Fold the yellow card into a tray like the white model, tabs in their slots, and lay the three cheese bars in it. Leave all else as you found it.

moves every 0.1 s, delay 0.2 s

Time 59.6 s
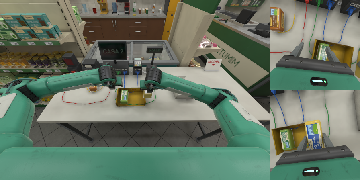C550 R515623353500591541600499502054e602594319 L457621363496588547600500508096e370577306 E500550

R488522500e490508501 L443495526500496500500
R498522499 L442495527500495500500
R502523499 L442497526501495500500
R502525499 L445503524501496501500e488496484
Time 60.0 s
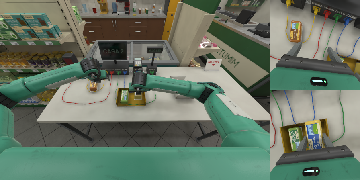C550 R505632354500591541600499502054e596595321 L431619375494589546599500514095e359573294 E500550

R502523499 L459518518500497501500e493500490
R502518499 L476531511
R501512498 L491533504
R501505499 L499525500
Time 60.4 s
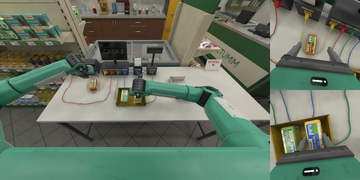C550 R505641354500591541600499502054e597599320 L412623384491588546598500519095e355572289 E500550

R501501499 L501513499
R501501499501500500509
hold
R501500499500500500500
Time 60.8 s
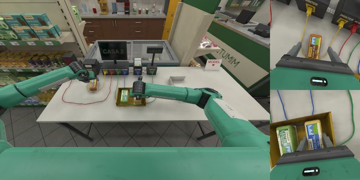C550 R505645354499591541600500503054e597601318 L409634385491588546598500520095e356576288 E500550

hold
hold
hold
hold
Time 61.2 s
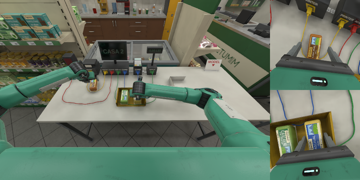C550 R505645354499591541600499503063e597601318 L409634385491588546598500520095e356576288 E500550

hold
R502499499 L503498499
hold
R502499499
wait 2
R501491499 L499509498500499500500
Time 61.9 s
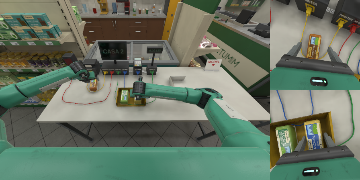C550 R506645354499591541600500503063e597601318 L409634385491588546598500520095e356576289 E500550

R501482499 L499520498501499500491
R501477499 L500523498
R500476499 L500520498500500500483
R497480498 L500513499
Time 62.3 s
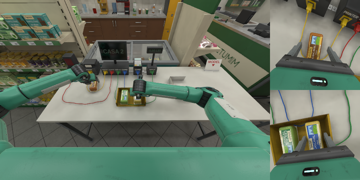C550 R506641354499591541600500503063e597600319 L409640385490588546598500521086e356578288 E500550

R493485499500500500460 L501507499500500500490
R486491499500500500460 L501502499
R481496498500500500460 L501500499500500500486
R478502498500500500479
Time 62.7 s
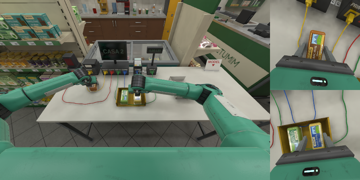C550 R503633354499591541600500503047e595596321 L409645385491588546598500521066e357581288 E500550

R480507499 L501497499
R487514499 L501490499
R494518499 L501481499
R499519498 L501469499
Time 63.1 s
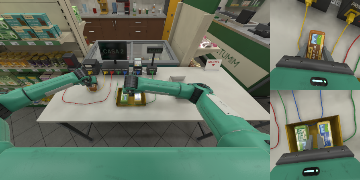C550 R494635354500591541600499503015e587597324 L409645385491588546598500521054e357581288 E500550

R501518498 L502461498e498486502
R501512499 L505459497e499484504
R501505499500500500540 L510462496
R501501499500500500540 L520471492500501500500
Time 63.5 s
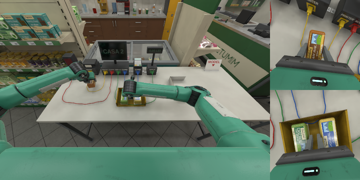C550 R493644354499591541600499503015e585602322 L409630385491588546598500521054e355575288 E500550

R501500499500500500539 L530479488500502500500
R501499499 L536489486501502500500
R501497499501500500506 L537497486501502500500
R501491499 L537501485500502500500
